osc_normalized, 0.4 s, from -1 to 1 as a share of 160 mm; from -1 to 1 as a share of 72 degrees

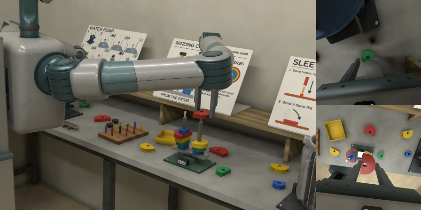R 597 -287 219, 0 0 -100, 26 -96 0, 53. L 573 606 37, 15 1 -99, -6 100 0, 66. Base. Camera -483 -1405 707, 58 76 -29, 80 -60 5

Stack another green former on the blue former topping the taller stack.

[-0.005, 0.006, -0.181, 0.000, 0.000, 0.000, 0.33, -0.005, 0.000, -0.052, -0.001, -0.004, 0.000, 0.59, 0.000, 0.000, 0.000]
